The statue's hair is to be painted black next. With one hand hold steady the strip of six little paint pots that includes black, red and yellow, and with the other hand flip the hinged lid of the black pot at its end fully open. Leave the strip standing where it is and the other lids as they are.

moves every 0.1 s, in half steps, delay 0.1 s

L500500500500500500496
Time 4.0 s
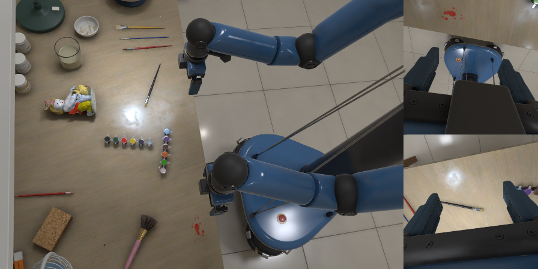C567 R525747389500600500517500401094e604700391 L539733294500600500483500599094e615697289

R495496497498494502500 L495496503500500502500
R485490493495486503500 L486490507499500504491
R470482485492472507500 L470482514498502508500
R454472476488458510500 L454472523498504510496
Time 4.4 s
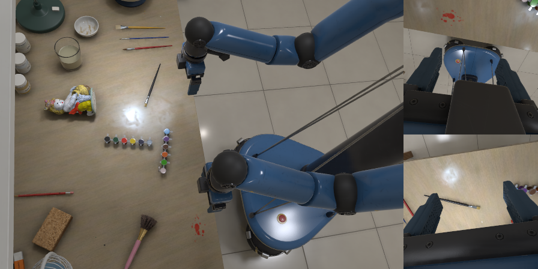C567 R523746388499600498524498403094e603700391 L536731295498600500484500599085e614697289

R443464469485448511500 L445464529497506512500
R439458468485442513500 L442460530497506514495
R440454466486440517500 L444460533497506516500
R442450467486442519500 L445458535499504516496
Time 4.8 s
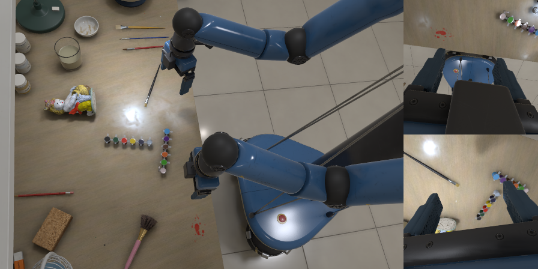C567 R510738381493599485561493421094e594696391 L524724302489599498488501599076e607693292

R444448467487442522500 L449456536499504514500
R444446467489442524500 L449454536499506514495
R446442468490442527500 L450454540499506516500
R445440470490444527500 L450454540499504516496
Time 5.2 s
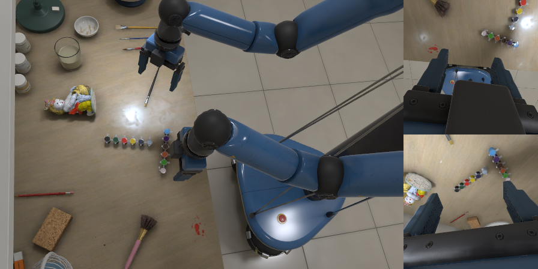C567 R497726374486595471590500456094e584690392 L513714310478597497492501600067e600687296

R447438470490444528500 L454452541499506514500
R449436470491446531500 L457450540499506514497
R451432471493446533500 L458452542499504512500
R453430471492448535500 L458450542499504512500
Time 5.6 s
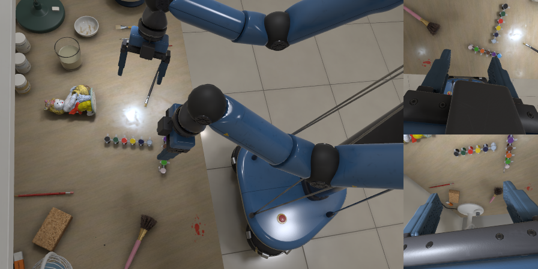C567 R486712368481589458598520497094e575683392 L503704319467594498495501600060e594681301

R453428471494448536500 L460450544501506515500
R455426472494450538500 L462450545501506515500
R455422472495452540500 L464450545499504512500
R457422472495452540500 L463450547499504512500
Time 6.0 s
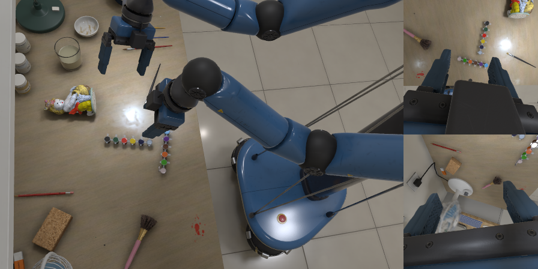C567 R475696361476580445583546531094e567674393 L494693329458591499499501600060e588674307

R457418472495452542500 L465450548501504513500
R455416472496454544500 L467450550501504513500
R457418472496460544500 L467456546502504511500
R459426473497466540500 L470464543500504508500
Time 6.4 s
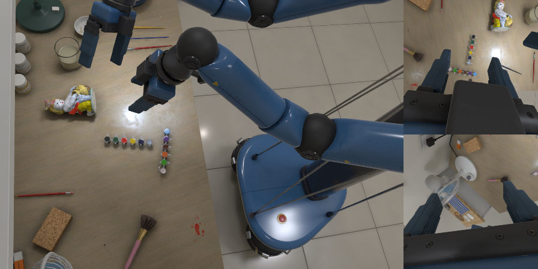C567 R465678355473571434548569554094e558662393 L486682340450587501502500600060e583666313

R464444476498474530500 L476474534501502506500
R473466482499484516500 L485486523
R484484490500494508500 L492496510
L497496503
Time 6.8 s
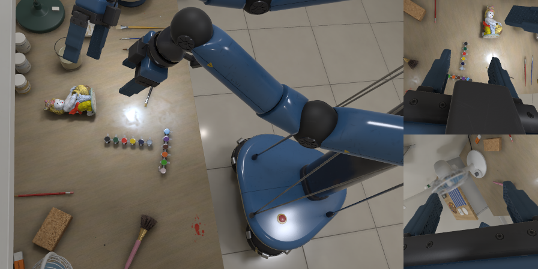C567 R458668351472565429525576559094e552651392 L481678346447585502503500600060e581659317

R500498498 L502498500500502500500
hold
hold
hold
R500502500
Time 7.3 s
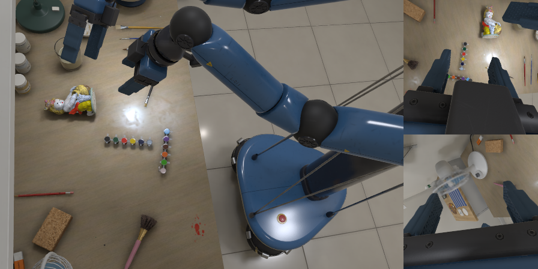C567 R458668350471564429524577560094e552650392 L481677347447585502504500600060e580658317

R500504500 L500504500
R502510500e500510500 L500510500e500512500
R502518500e500520500 L500518500e500522500
R500524500e500528500 L500524500e500528500
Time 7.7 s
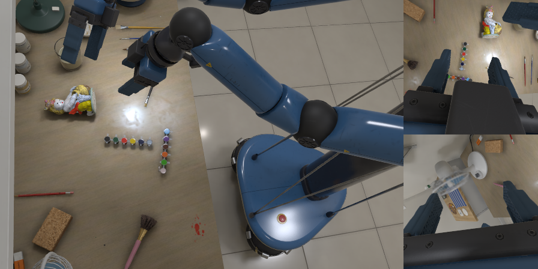C567 R458669350471564429524577560094e552651392 L481679347447585502504500600060e580659317

R500530500e500532500 L500530500e500532500
R500538500e500538500 L500538500e502538500
R500544500e500542500 L500544500e502544500
R500548500e500546500 L502550500e502548500
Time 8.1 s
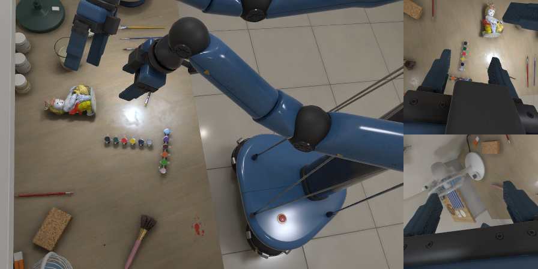C567 R458676351471564429524577560094e552658392 L481686347447585502504500600060e580666317

R502550500e502548500 L502552500e502550498
R502548500e502546500 L500546500e502546500
R500542500e500542500 L500540500e500542500
R500542498e500542500 L500540500e500542500
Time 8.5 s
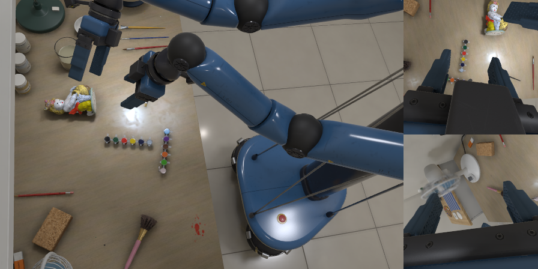C567 R458687351471564429524577560094e552668392 L481697347447585502504500600060e581677317

R502542498e500542500 L500542500e500544500
R502542500e500542500 L500542500e502544500
R500538500e500540500 L500538498e500542500
R500540500e500540500 L502540500e500542500
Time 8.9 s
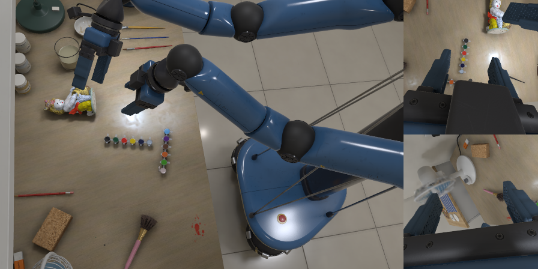C567 R458697350471564429524577560094e552678392 L481706347447585502504500600060e581686317

R500538500e500540500 L502538500e500542500
R502540500e500542500 L500540500e500542500
R502542500e500542500 L500542500e500542500
R500542500e500540500 L500542500e502542500
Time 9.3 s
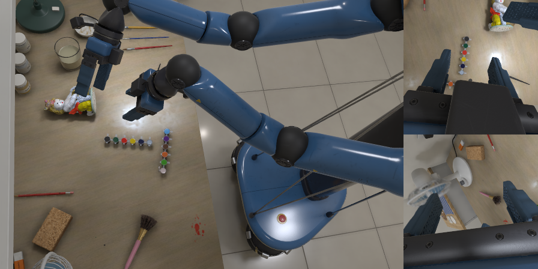C567 R458706350471564429524577560094e552687392 L481715347447585502504500600060e581695317

R500540500e500540500 L500540500e500542500
R500540500e500542500 L500540500e500542500
R502540500e500542500 L502540500e500542500
R502538500e500540500 L502538500e502542500
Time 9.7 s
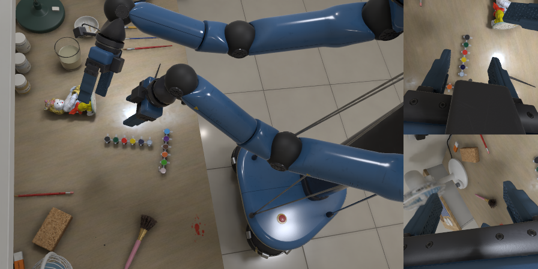C567 R458715351471564429524577560094e552696392 L481725347447585502504500600060e581705317

R500540500e500540500 L500540500e502542500
R500542498e500542500 L500542500e500544500
R500542498e500544500 L500542500e500544500
R500542500e500544500 L500542500e500544500
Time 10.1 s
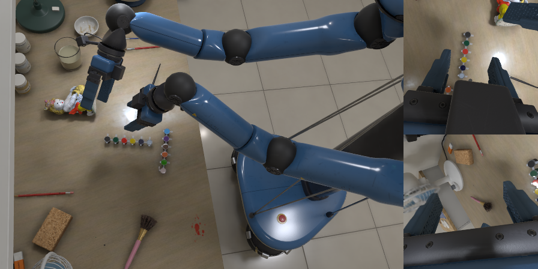C567 R458724350471564429524577560094e552705392 L481734347447585502504500600060e581714317

R502544500e500544500 L500544500e502546500
R502542500e500542500 L502542500e502544500
R500540500e500540500 L502540498e502542500
R500540500e500540500 L500540500e500542500
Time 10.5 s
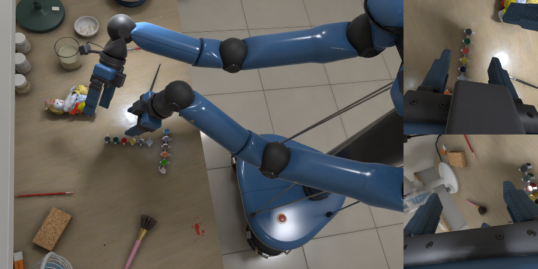C567 R458734350471564429524577560094e552715392 L481744347447585502504500600060e581724317

R502540500e500542500 L500540500e500542500
R500538500e500540500 L500538500e500540500
R500540500e500540500 L500540500e500542500
R502540500e500542500 L500540500e500544500
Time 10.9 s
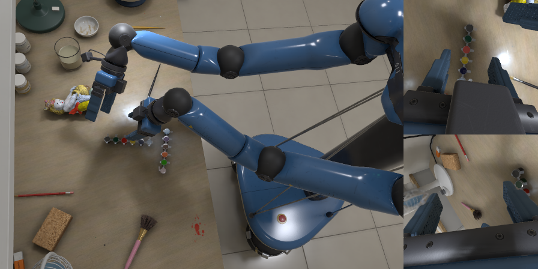C567 R458743350471564429524577560094e552724392 L481753347447585502504500600060e581733317

R502540500e500542500 L502538500e500544500
R500536500e500538500 L502534500e500540500
R500528500e498534500 L500530500e498536502
R500520500e498526500 L500522500e498528502
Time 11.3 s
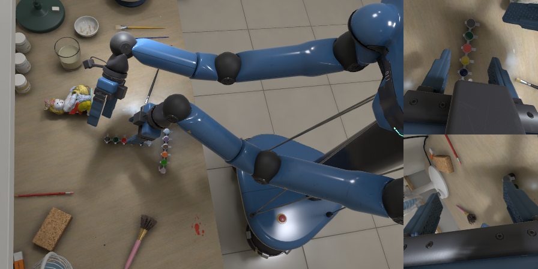C567 R458752351471564429524577560094e552733392 L481761347447585502504500600060e580742317

R502514500e500516500 L500514498e500518500
R502506498 L502506500
hold
L502502500
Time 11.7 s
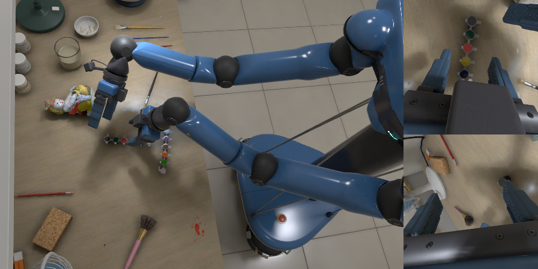C567 R458755350471564429524577560094e552737392 L481765347447585502504500600060e580746317

R500502500
hold
L500500500500500500486
R501506496 L498506500
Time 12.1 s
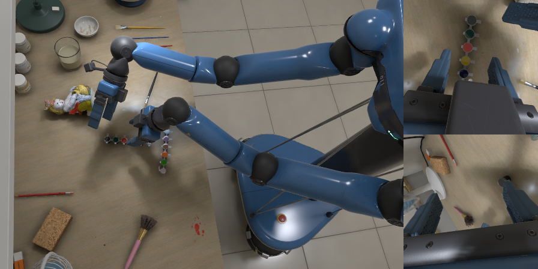C567 R458755350471564429524577560094e552737392 L481765347447585502504500600060e580746317

R501514488 L494514499
R500530480 L488532499500498500500
R501546478500498500500 L485548501
R501550484 L487552501
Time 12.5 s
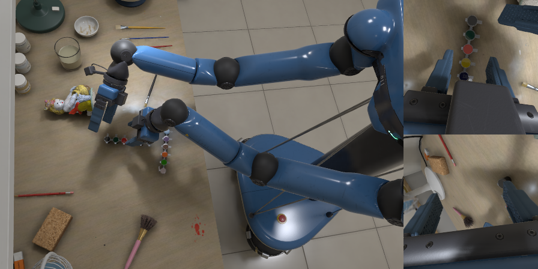C567 R458759348471564429524577560094e553738391 L480769346447585502503500600046e580746317

R500542492 L490548500
R499530496 L494536499
R500518498 L498522500
R500508500 L498510500
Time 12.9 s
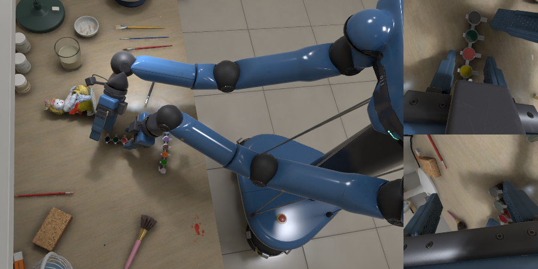C567 R457768345472564429524577560094e553740390 L477779347447585502503500600046e580747316

R500504500
L500500500
L502500500500500500460
L502500500500500500460
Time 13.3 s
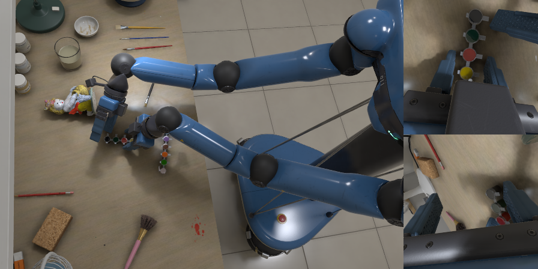C567 R457770345472564429524577560094e553740390 L477780346447585502503500600046e581747316

L500498500500500500460
hold
L500500500500500500464
L502500500
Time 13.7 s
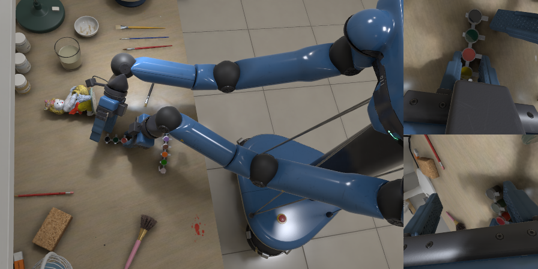C567 R457769345472564429524577560094e553740390 L477780346447585502503500600029e580747316

hold
R501502496 L500504500
R500506492 L500508500
R501508488 L500512500
R499506487 L500516500
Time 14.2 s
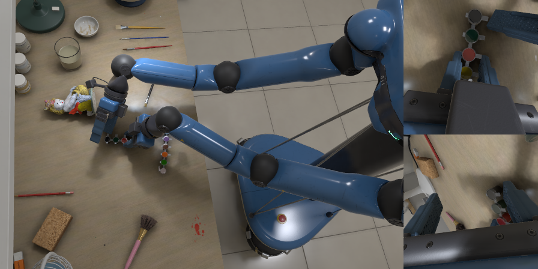C567 R457770344472564429524577560094e553740389 L477780347447585502503500600029e580747316

R500506492 L500518500
R499502496
R498502500
hold
